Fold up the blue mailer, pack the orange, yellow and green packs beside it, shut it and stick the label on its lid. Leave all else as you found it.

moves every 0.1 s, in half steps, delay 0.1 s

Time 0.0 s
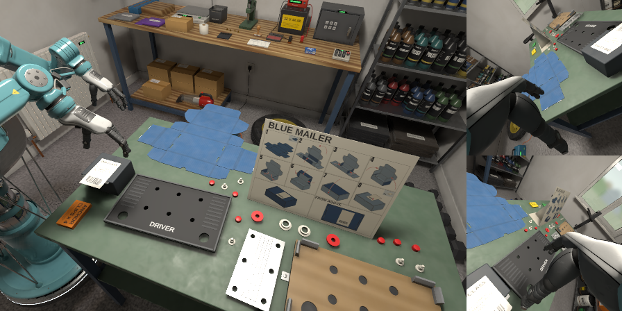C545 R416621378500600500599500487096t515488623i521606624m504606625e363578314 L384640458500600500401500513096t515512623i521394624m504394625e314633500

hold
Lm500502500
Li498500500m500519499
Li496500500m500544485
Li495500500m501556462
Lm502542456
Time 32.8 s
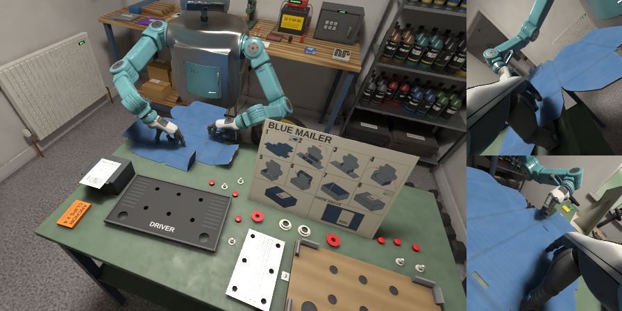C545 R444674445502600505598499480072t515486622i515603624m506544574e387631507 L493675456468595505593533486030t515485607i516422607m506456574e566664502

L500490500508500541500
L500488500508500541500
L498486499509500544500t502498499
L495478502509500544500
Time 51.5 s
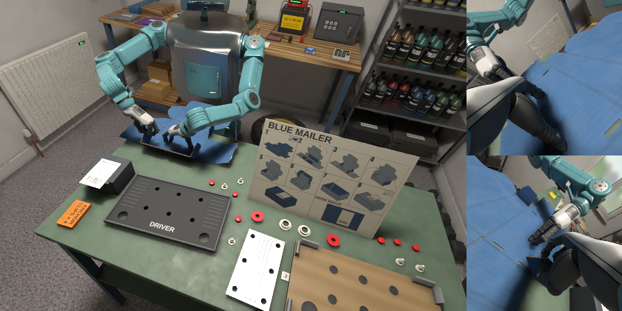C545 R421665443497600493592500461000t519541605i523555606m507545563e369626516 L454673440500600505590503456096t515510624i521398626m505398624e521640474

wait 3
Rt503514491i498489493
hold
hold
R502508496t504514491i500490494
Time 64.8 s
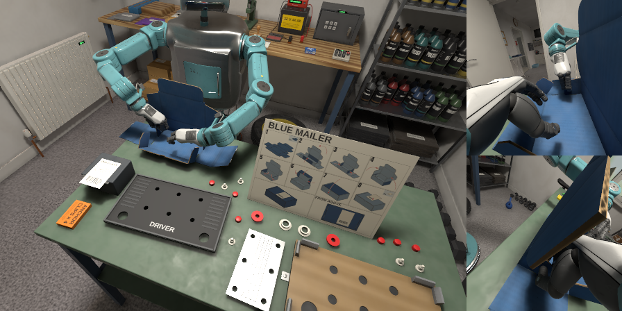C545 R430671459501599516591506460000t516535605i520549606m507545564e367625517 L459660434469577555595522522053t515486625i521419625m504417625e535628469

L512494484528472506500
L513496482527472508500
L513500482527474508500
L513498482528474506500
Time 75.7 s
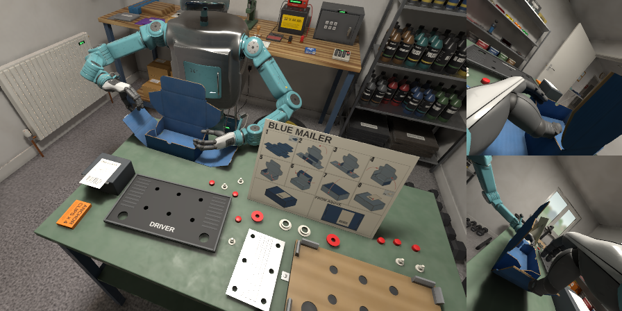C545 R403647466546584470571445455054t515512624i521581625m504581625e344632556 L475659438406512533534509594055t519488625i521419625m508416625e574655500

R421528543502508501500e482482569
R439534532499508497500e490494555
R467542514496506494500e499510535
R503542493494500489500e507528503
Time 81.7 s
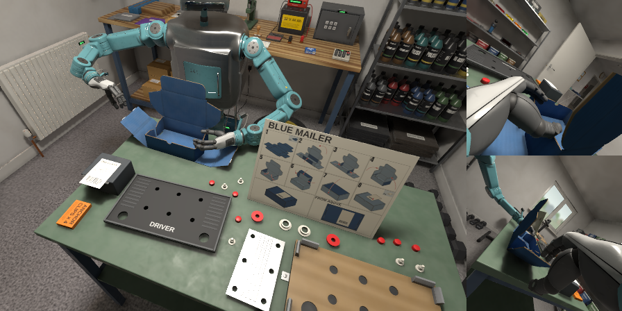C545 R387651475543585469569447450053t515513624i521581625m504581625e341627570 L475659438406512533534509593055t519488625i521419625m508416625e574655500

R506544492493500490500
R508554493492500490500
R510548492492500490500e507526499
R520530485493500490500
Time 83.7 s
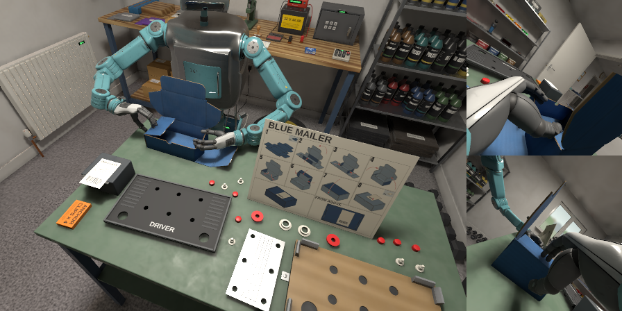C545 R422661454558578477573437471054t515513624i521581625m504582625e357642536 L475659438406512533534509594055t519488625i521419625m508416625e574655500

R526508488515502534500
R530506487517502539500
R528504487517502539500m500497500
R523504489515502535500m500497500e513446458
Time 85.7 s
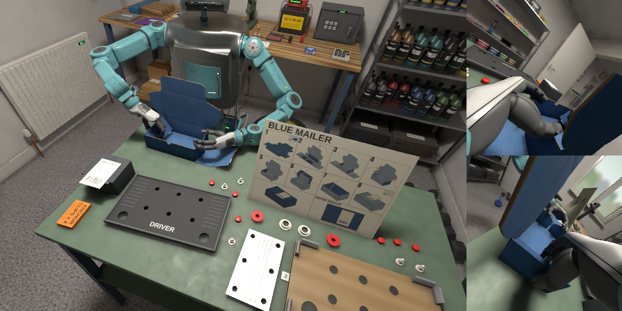C545 R427667451506600497592494461034t515525624i521572625m504576625e364622519 L475659438406512533534509594055t519488625i521419625m508416625e575655500

R496512500505500509500t500503500m500498500
R496510500503500508500t500503500i500496500m500497500
Rt500503500i500496500
Rt500503499i500496499m500497499
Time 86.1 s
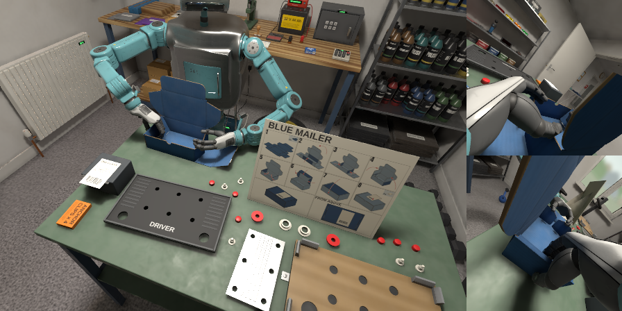C545 R426668452500600500592500461028t515528624i521569625m504573625e365621518 L475659438406512533534509594055t519488625i521419625m508416625e575655500

Rt500504499i500495499m500497499
Rt500504499i500495499m500497500 L499502497500500500500
Rt500505499i499495499
Rt500506499i499495499m500498500
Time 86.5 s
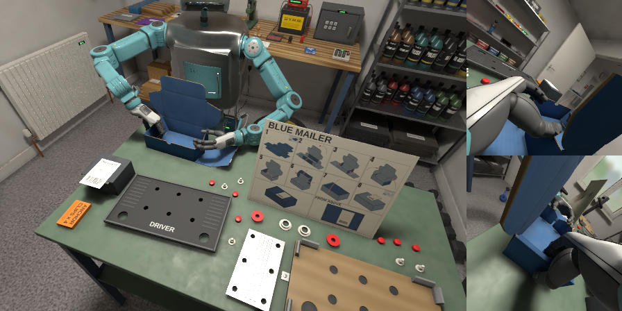C545 R426669451500600500592500461022t516530623i521566625m504569625e365621518 L475658438406512533534510593056t518488625i521419625m506416625e574655500

Rt500507498i500494499m500497499 L500506500
Rt501508498i500493499
Rt501509498i500493499m500497500
Rt501510498i500493499 L500512500503500499500t498499500
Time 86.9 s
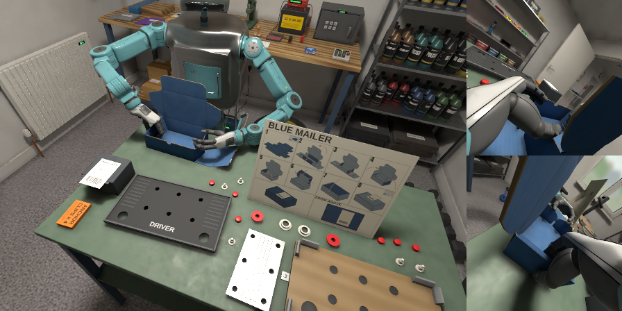C545 R426669452500600500592500461017t516533623i521563625m504567624e365621518 L475658438406512533534510593056t517489625i521419625m506417625e575655500

R503500499t501511497i500493498m500497500 L501522503508498497500t498498500
Rt501513496i500492498m500496499 L501526503
Rt501513496i499492498m500496499 L501524503506500496500m497502500
Rt501509498i499496499m500498500 Lt496500500
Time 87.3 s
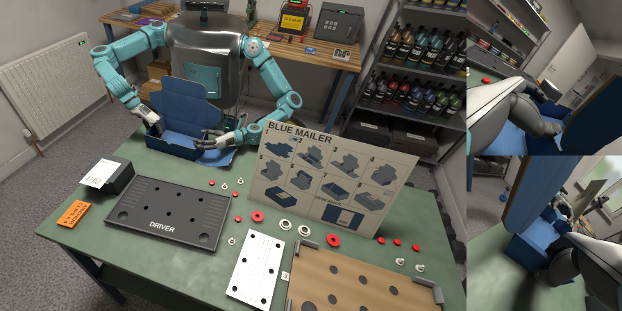C545 R425668452500600500592500461011t515535623i521560624m504563624e364621518 L475659438406512532534508594055t519487625i521419625m508416625e575655500

Rt501505499i500498500m500501501
Rt500503500i500501500m500502501
R500500500499498493500t501510497i500496499m500500499
R495498502493498481500t502520492i499490496m500496498
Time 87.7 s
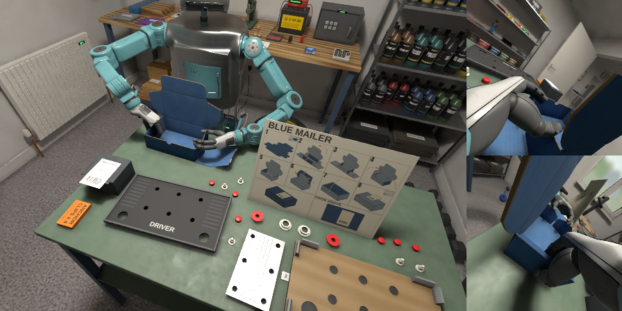C545 R426668452500600499592499462014t515533624i521561625m504563624e364622519 L475659438406512533534508594055t519487625i521419625m508415625e575655500

R489498504489500475500t503521492i499488495
R492498503488500473500t503520492i499486495m500494499
R496498500491500476500
R498500499496500485500t503517493i500486495m500495498 Lt496501499
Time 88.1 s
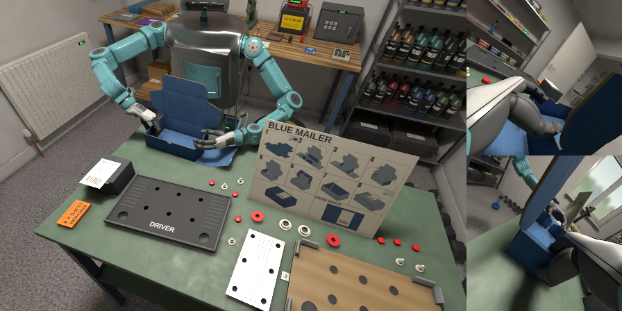C545 R424668452518598492591481463004t515540622i520559624m504560624e359628525 L475659438406512533534508594055t519487625i521419625m508415625e575655500

R499500497498500495500t503519492i500484493m500494497
R501502498499500497500i500483493m500493497 Lt496501500
hold
hold
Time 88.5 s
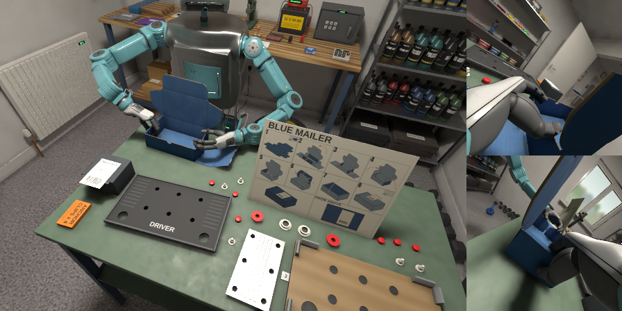C545 R424668452523597491590476463004t515540622i522558624m504560624e359629526 L476659438406512533534508594055t520487624i521419625m508415625e575655500

hold
R505502498507500514500
R509504495512500527500
R511506496514500533500
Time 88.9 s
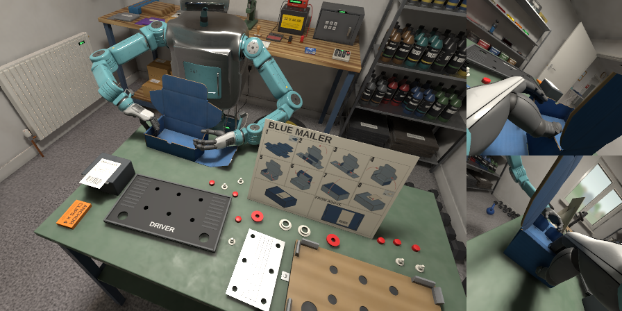C545 R425668452516598494591483462004t515540622i522558624m504560624e361626523 L475659438406512533534508594055t520487625i521419625m508415625e575655500

R509510495513500530500
R509510495512500526500t503522491i498486494
R506512496510500522500e526474472
R506518496510500522500
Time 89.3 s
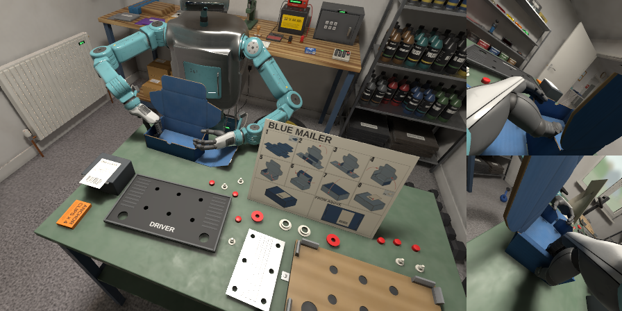C545 R425669452496600502592504462004t515538623i521556624m504558623e366620517 L475659438406512533534508594055t520487625i521419625m508415625e575654500

R504520495510500522500
R502520496507500514500t504525489i500488495m500497499
hold
Lm496503500
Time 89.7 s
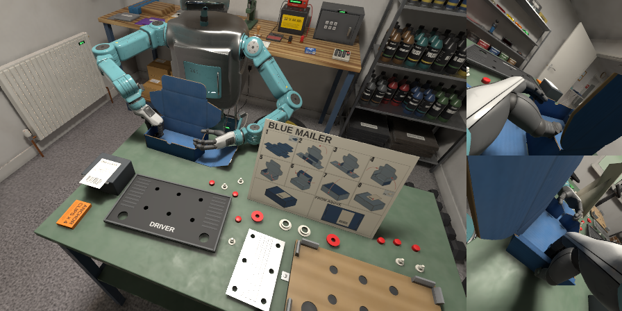C545 R425669452485599506591516462004t515537623i522555623m504557622e370617514 L475659439406512533534508594055t520487625i521419625m508415625e575654500

hold
Rt502520492i499492497m500499500
Rt501507498i499497499
R500516500501500498500t500499500i500501500m500501500
R500512500500500496500t500499500i500501500m500501500
R498504499498500495500t500499500i500502500m500502500
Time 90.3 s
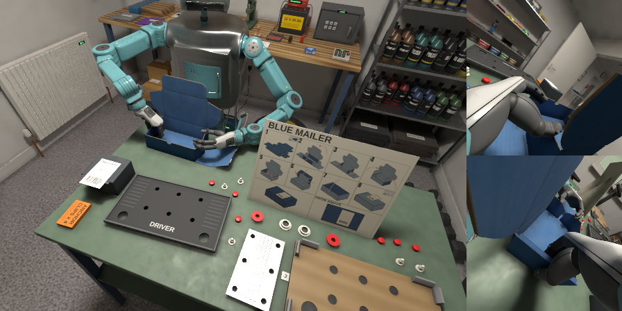C545 R426670452486599506591515462007t515534624i522556624m504558622e369618514 L475659438406512533534508594055t520487625i521419625m508415625e575655500

R498500499498500495500t500499500i500502500m500503500
R499494497498500495500t500493500i500507501m500507501 Lt495500500
R496478498496500489500t500490500i500511501m500510502
R496458498494500484500t500492500i500509501m500507502
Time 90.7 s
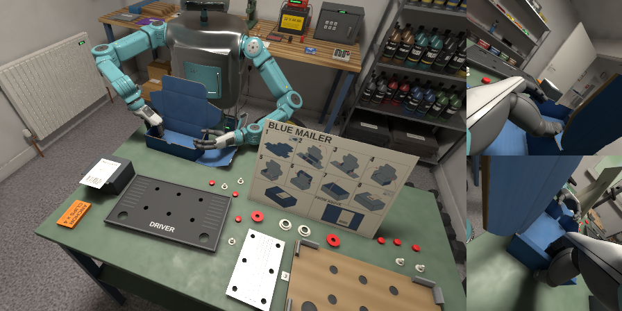C545 R426668452492600504592509462020t515529624i522563624m504564623e367619516 L475659438406512533534508594055t520487625i521419625m508415625e575654500

R496436500490500478500
R493424501488498473500m500501501 Lt496499499
R482446511488494473500i499501501 Li500501500
R473480521490492473500e461516542
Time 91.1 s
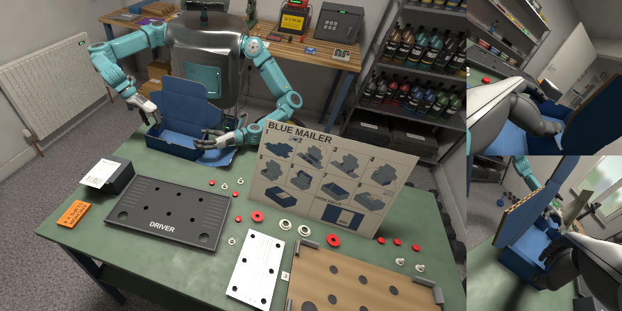C545 R424655453510599496592490463028t515525624i522568625m504568625e361619522 L475659438406512533534508594055t520487624i521419625m508415625e575654500

R476500518493494481500
R486504511497496488500 Lt495501500i500499500
Li500499500
R498504499m500501500
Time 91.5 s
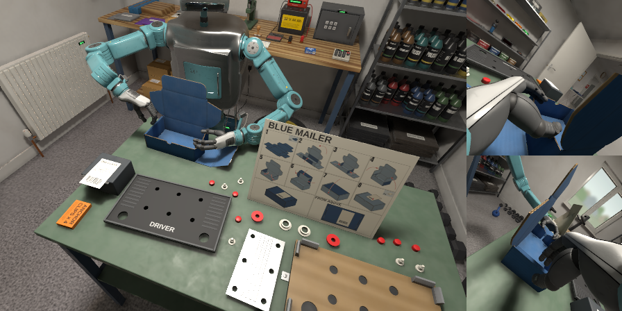C545 R421654456520598493592479467029t515525624i521569626m504568625e356621527 L475659438406512533534508594055t520487624i521419625m508415625e575655500

hold
hold
R499518497
R496532498502498501500
R496534498
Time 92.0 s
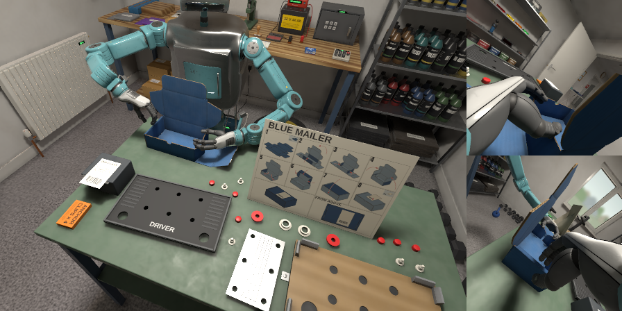C545 R421657456520598493592479467029t515525624i521569626m504569625e356623527 L475659438406512533534508594055t520487624i521419625m508415625e575655500

R496534498
R496542498
R494548499m500500502
R494548499
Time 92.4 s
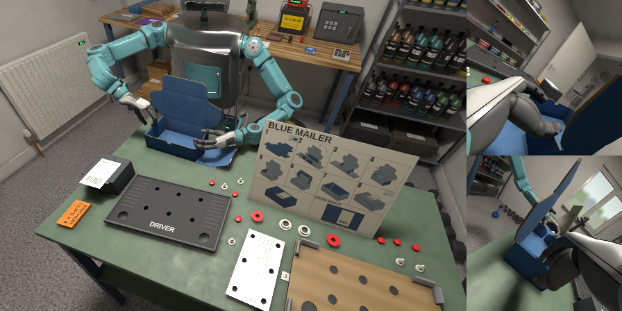C545 R421658456522597492592476468029t515525624i521569625m504569623e356625528 L476659439406512533534508594055t520487624i521419625m508415625e575655500

Ri501500500
Rm500499504
Lt496502500
R496538500t500502501i500497500m500501504
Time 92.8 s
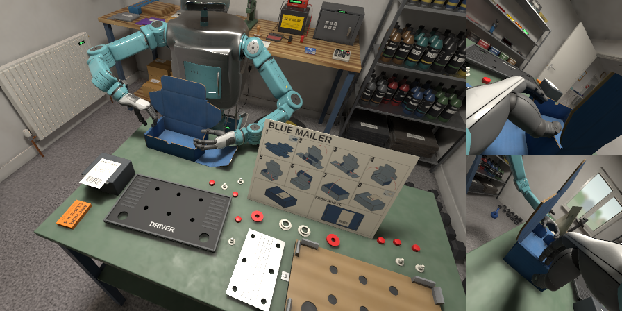C545 R421658456523597491592475468029t515525624i522569625m504569623e356625528 L476659439406512533534508594054t519486624i521419625m508415625e575655500

R496510500t500504501i500495500m500499503
R504480495509500509500t500504500m500498502 L499520497
R537472473513500515500t500506500i500499500m500497501 L501512498
R569474450517498521500t500505500m500495500e576450416 L502500501
